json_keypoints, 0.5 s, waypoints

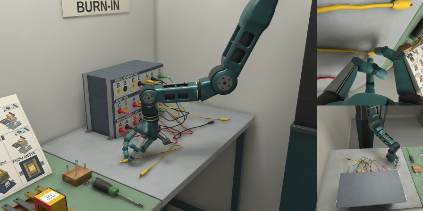R 435 286 867, 26 53 -81, 36 73 59, 30, tips 0 30 106, 18 10 153, -17 10 152. Base. Camera -256 1079 1441, 55 -77 -34, -82 -58 -1
{"arm": {"points": [403.4, 223.1, 964.0, 425.8, 268.2, 852.3, 443.6, 304.4, 881.7], "thumb": [0.0, 29.6, 106.0], "index": [17.6, 10.2, 152.5], "middle": [-17.2, 10.0, 152.2]}, "base": [0.0, 0.0, 0.000]}

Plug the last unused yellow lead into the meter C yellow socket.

{"arm": {"points": [403.0, 223.0, 957.3, 425.6, 268.1, 845.6, 443.4, 304.3, 874.9], "thumb": [0.0, 29.5, 106.1], "index": [17.3, 10.3, 152.6], "middle": [-17.9, 9.6, 152.5]}, "base": [0.2, 0.0, 0.000]}
